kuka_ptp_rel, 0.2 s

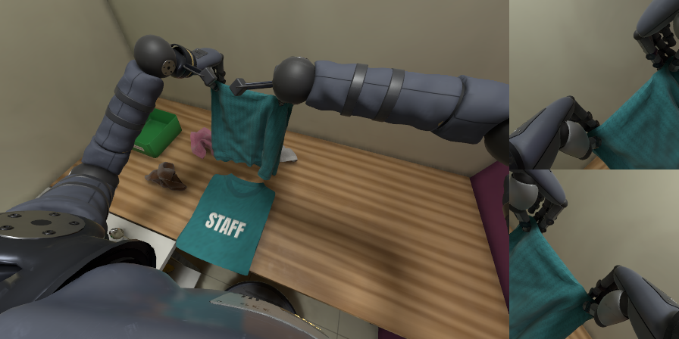R joints 96 6 -94 93 38 -75 76, 593 117 418, 37 -1 -93, 88 32 35, 1, tips 20 35 124, 21 54 127, 3 49 127, -13 47 122, -27 49 109. L joints 34 44 -9 116 40 -77 15, 593 307 419, 38 0 -93, -91 18 -37, 3, tips 10 -32 124, 22 -48 125, 3 -51 128, -13 -50 123, -28 -49 109. Torso joints 848. Base. Head 20 54. Camera 118 25 749, 55 20 -81, 34 -94 0

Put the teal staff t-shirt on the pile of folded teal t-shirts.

R: PTP_REL {A1 -1.12, A2 -0.65, A3 -0.50, A4 -1.84, A5 -1.31, A6 0.42, A7 0.78}
R: GRIP(0.0)
L: PTP_REL {A1 -0.34, A2 -0.61, A3 -0.58, A4 -1.85, A5 -0.86, A6 1.70, A7 -0.68}
L: GRIP(0.0)
